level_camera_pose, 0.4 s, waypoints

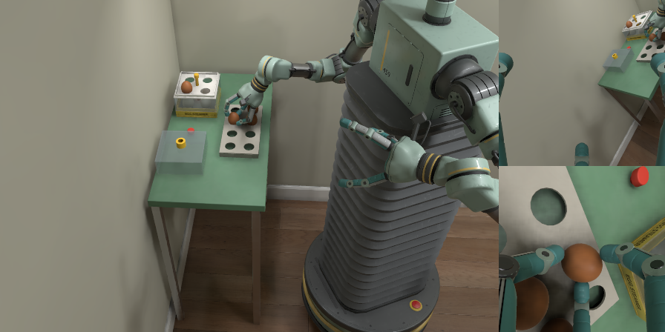R -66 1170 1418, -54 84 -4, -48 -27 83, 43, tips 0 -29 146, 26 15 146, -26 15 147. L 217 734 784, -76 21 61, 64 17 75, 142, tips 0 82 147, 71 -41 147, -71 -41 147. Base. Camera 1217, -1 71 70, 100 1 0
R483793605446584496452473583043t500500500i500500500m500500500 L554684446424521561564517575142t500500500i500500500m500500500 B500500500

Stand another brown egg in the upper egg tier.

R484793605446584496452473583035t500504500i496498500m504498500
